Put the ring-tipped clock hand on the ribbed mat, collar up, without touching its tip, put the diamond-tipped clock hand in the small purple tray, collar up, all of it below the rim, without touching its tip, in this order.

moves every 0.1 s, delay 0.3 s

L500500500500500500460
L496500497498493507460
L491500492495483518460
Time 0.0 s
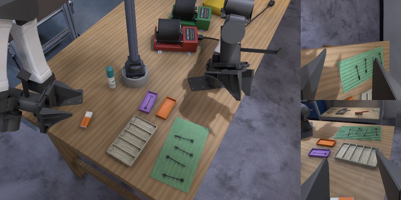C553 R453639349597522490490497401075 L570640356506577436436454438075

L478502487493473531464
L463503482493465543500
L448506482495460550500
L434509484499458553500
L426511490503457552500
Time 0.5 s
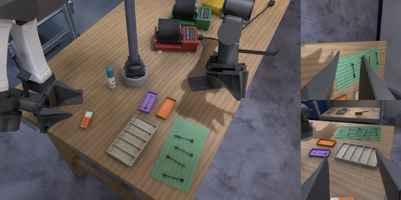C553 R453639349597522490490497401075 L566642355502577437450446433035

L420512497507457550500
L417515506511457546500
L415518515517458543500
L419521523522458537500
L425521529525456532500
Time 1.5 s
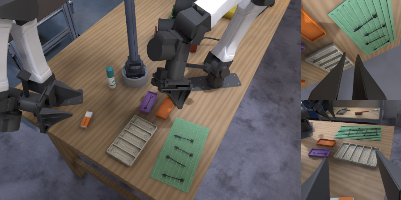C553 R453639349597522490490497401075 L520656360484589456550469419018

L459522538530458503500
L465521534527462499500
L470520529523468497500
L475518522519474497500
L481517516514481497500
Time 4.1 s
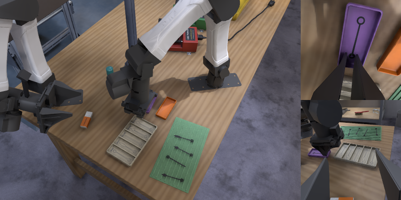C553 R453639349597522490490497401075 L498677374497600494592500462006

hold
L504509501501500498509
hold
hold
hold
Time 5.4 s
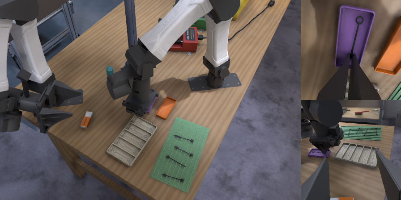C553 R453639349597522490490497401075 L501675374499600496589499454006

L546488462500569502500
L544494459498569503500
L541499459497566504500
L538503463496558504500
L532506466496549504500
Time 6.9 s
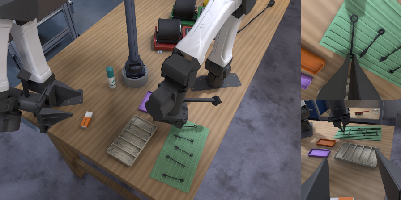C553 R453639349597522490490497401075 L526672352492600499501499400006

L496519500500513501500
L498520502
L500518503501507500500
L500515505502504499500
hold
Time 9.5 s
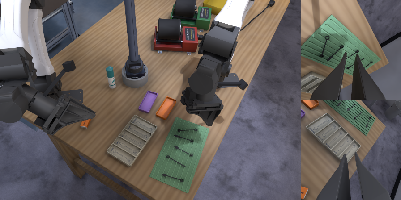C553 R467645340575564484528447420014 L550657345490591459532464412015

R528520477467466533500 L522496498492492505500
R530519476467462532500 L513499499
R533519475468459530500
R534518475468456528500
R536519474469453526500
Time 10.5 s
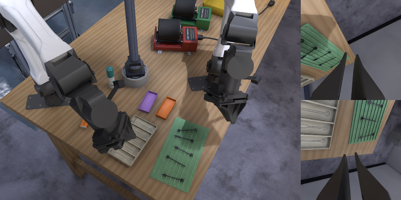C553 R493654328545587480589457514014 L562653344491583445548455424015

R558518465465444505500
R560518468466446501500
R558517471469451497500
R553517475473458496500
R546517480478466495500
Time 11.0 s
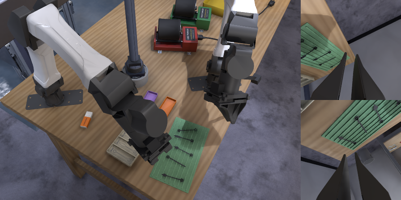C553 R510661320547586479568480571014 L562653344491583445548455424015

R538518486484474496500
R529517491
R520515495494489498500
R515511498497494498500
R511506499499496498500
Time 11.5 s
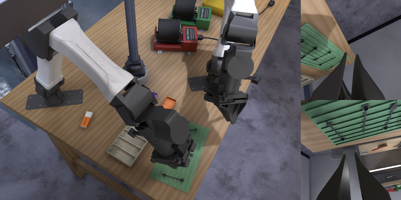C553 R522668314555581479539497592014 L562653344491583445548455424015

hold
R509503500
hold
R503505496500498500500
R494510490500499503500
R490513483499500504500
R492514477497501503500
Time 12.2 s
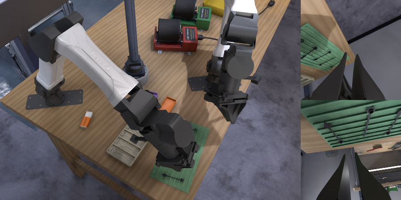C553 R523670314556581480535499594014 L562653344491583445548455424015

R495515475496502503500
R500514479
R505513484497501501500
R507510489
R507508491
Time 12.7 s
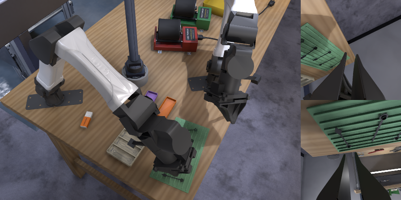C553 R520673310553582479537501593014 L562653344491583445548455424015

hold
hold
hold
R505503493
R507504495
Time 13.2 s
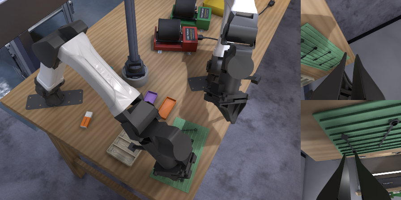C553 R521675309552583478537501593014 L562653344491583445548455424015

R512507498498501499500
R515509500
R515511499
R514511499499501499500
R512509498
hold
R508504494499501498500
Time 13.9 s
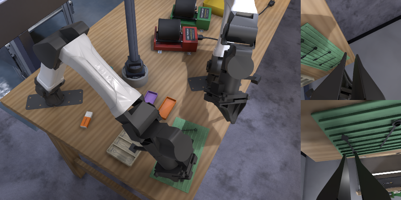C553 R522677309552583478537502593014 L562653344491583445548455424015

hold
hold
hold
R507503495499500499497
R507503496499500499496
hold
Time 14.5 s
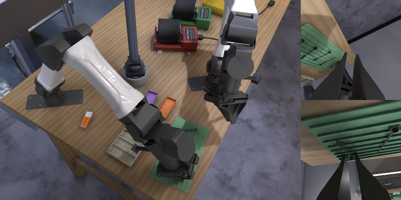C553 R523678310552583478536502593014 L562653344491583445548455424015

R507503496499501499497
hold
R506502496499501499497
hold
hold
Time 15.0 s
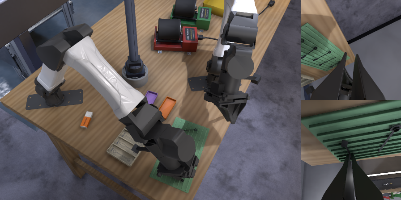C553 R523678310552583478536502593003 L562653344491583445548455424015

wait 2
R503489501500499500509
R500478507500496502500
R495472518500488505500
R489471531501479508509
R482474548501470511500
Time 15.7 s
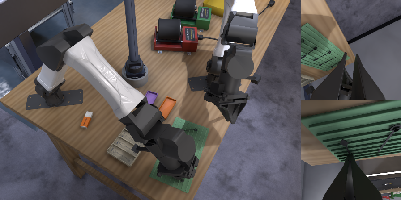C553 R523678310552583478536502593002 L562653344491583445548455424015

R476476561502463513500
R475477569502458512500
R474481574503455511500
R472486577504453511500
R472489576505453509500
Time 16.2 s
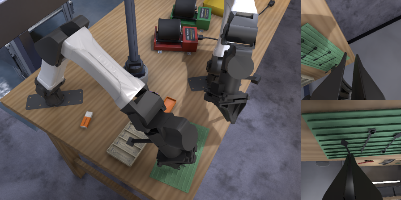C553 R520672320548587490513504599002 L562653344491583445548455424015

R474490575506453506500
R476490574507453503500
R476490574507453500500
R477490574508454497500
R478491573509454495500
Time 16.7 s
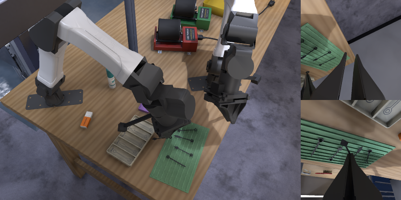C553 R514669343538592514466500594002 L562653344491583445548455424015

R479492572510455492500
R481494570510457490500
R484495567510459489500
R488497561509464488500
R494499553508469487500
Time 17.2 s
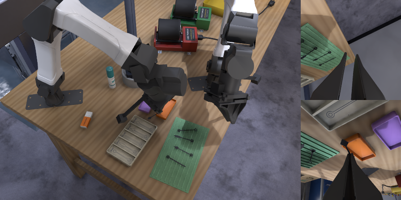C553 R508668364529589534430496571002 L562653344491583445548455424015

R496501543507476488500
R497504533505482490500
R497509523504488494500
R497514515503493498500
R498512510
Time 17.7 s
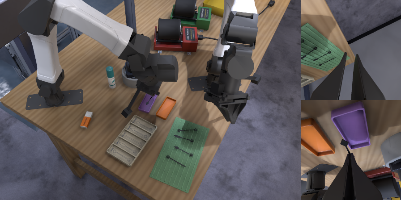C553 R503670382520583551409497541002 L562653344491583445548455424015

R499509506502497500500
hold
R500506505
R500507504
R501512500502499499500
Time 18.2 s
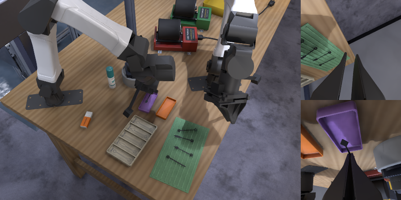C553 R502672385519583553407498536002 L562653344491583445548455424015

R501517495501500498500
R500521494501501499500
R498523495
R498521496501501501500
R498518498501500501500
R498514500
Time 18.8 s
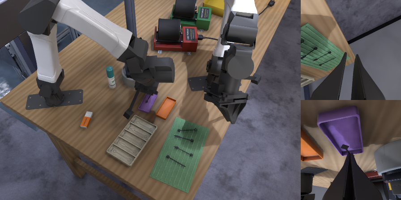C553 R502675384519582553407498537002 L562653344491583445548455424015

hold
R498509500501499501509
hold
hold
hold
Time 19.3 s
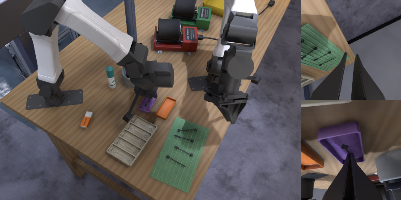C553 R501677384519582553407498537002 L562653344491583445548456424015

hold
R498509500501500501510
hold
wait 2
R494499501501500502500
R490481502502500503500
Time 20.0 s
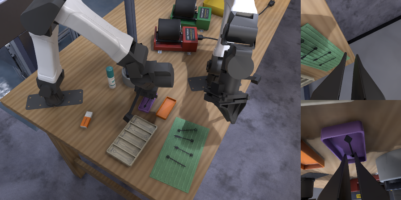C553 R502677384520582553407498537012 L562653344491583445548456424015

R484464503502499504500
R477448503
R476436502
R478433501
R479442500501500497500
R482455499500500497500
R486468499500500497500
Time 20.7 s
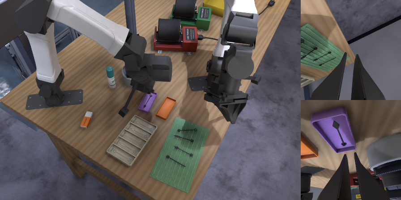C553 R498668384517583554407496536012 L562653344491583445548456424015

R492478499500500497500
hold
hold
hold
hold
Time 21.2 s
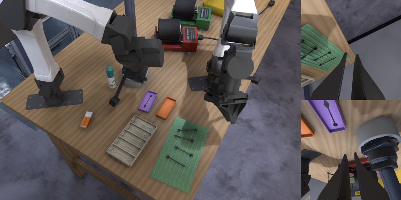C553 R493656384519582553407498537012 L562653344491583445548456424015

hold
hold
hold
hold
hold
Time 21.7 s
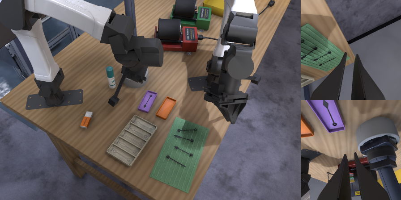C553 R493656384519582553407498537012 L562653344491583445548456424015

hold
hold
hold
hold
hold
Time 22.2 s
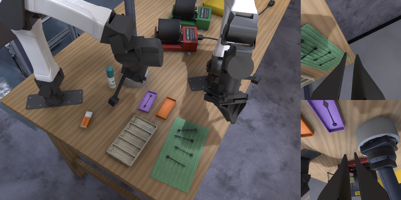C553 R493656384519582553407498537012 L562653344491583445548456424015

done
